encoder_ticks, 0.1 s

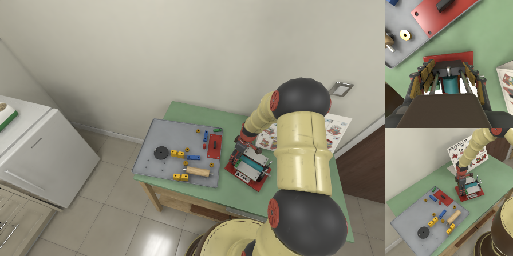R joints 13 19 41 94 3 23 -60, 542 -102 67, 3 1 -100, 70 -72 2, 79. Torso joints 349. Base. Camera 66 194 973, 61 -4 -79, -6 -100 1
2192,2264,2520,3120,2086,2310,1365,79,349,0,0,2048

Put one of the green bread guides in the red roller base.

2211,2243,2533,3157,2062,2304,1328,69,350,0,0,2048
